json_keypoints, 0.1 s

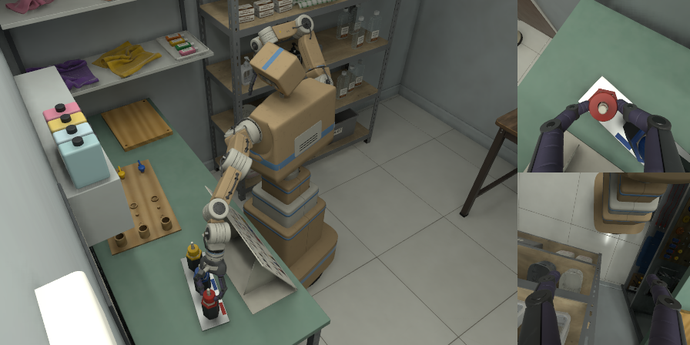R 314 -146 238, 0 0 -100, 0 100 0, 126, tips 0 -74 146, 0 74 147. L -318 785 123, -14 39 -91, 95 32 0, 34, tips 0 25 146, 0 -26 146. Base. Camera -976 1237 1400, 50 -53 -68, -73 -68 -1
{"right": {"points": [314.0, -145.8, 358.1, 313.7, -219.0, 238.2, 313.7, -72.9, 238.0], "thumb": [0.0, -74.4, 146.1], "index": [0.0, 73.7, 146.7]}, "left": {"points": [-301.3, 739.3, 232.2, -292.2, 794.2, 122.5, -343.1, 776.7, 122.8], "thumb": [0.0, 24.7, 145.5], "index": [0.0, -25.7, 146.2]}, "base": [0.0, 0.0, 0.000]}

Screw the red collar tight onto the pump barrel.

{"right": {"points": [313.8, -145.8, 358.2, 313.5, -219.1, 238.3, 313.5, -73.0, 238.0], "index": [0.0, 73.6, 146.8]}, "left": {"points": [-316.5, 735.5, 231.8, -299.7, 785.2, 122.1, -338.7, 783.5, 122.3], "thumb": [0.0, 1.2, 136.4], "index": [0.0, 8.0, 131.0]}, "base": [0.1, 0.0, 0.000]}
